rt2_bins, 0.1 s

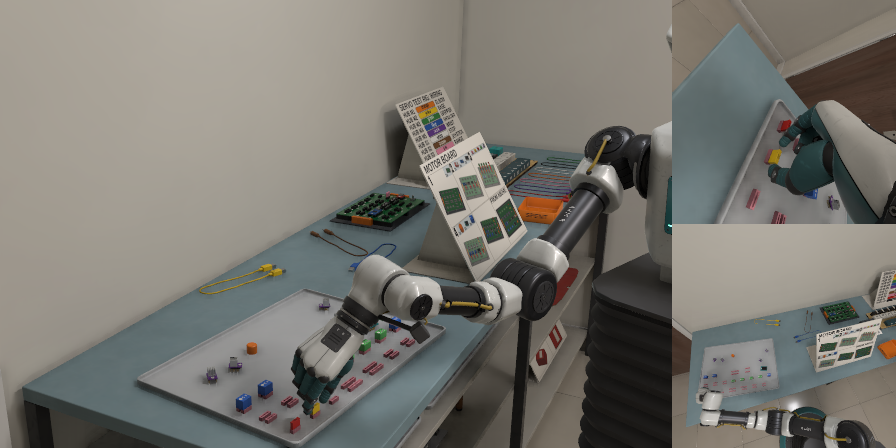R 708 -284 32, 8 -34 -94, 97 23 0, 14, tips 15 27 125, 15 68 126, 6 44 75, -10 41 66, -21 39 59. Base. Camera 1450 613 722, -62 -71 -31, -75 66 0

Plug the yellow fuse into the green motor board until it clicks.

0 128 128 127 128 128 128 218 128 128 128 128 128 128 128 128 128 128 128 128 128 128 128 128 128 128
